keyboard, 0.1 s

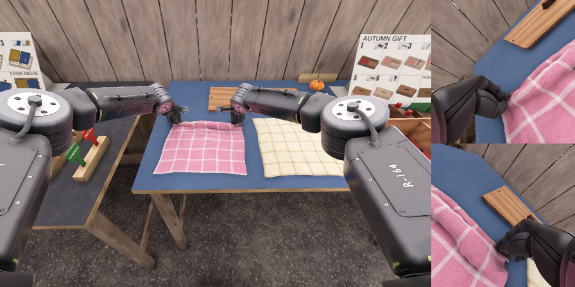R 77 469 575, 0 100 1, 1 -1 100, 0, tips 12 44 103, 18 42 106, 3 41 106, -10 38 102, -24 40 92. L -160 469 572, 1 100 0, -2 0 -100, 0, tips 12 -44 100, 18 -48 106, 4 -48 105, -11 -43 102, -23 -44 92. Base. Head 0 46. Camera 482, 0 72 69, 100 0 0

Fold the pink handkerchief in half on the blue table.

R> r1
